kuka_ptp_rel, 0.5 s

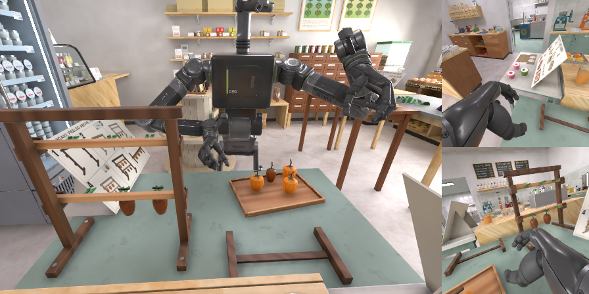R joints 39 43 -84 129 -37 -77 142, 426 -72 121, 63 57 -53, 77 -56 31, 51, tips 15 14 125, 23 80 125, 6 80 126, -10 40 66, -22 40 59. L joints 60 51 -24 117 44 -103 86, 521 304 342, 36 -35 -86, -71 -71 0, 51, tips 15 -14 125, 24 -80 125, 6 -80 126, -10 -40 66, -21 -39 59. Torso joints 265. Base. Camera 1063 -20 491, -90 -7 -43, -8 100 -1

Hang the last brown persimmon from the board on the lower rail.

R: PTP_REL {A1 0.58, A2 -11.57, A3 -5.91, A4 1.38, A5 4.81, A6 -2.94, A7 -13.45}
R: GRIP(50.8)
L: PTP_REL {A1 0.07, A2 0.00, A3 0.00, A4 -0.01, A5 0.03, A6 -0.04, A7 -0.01}
L: GRIP(51.5)
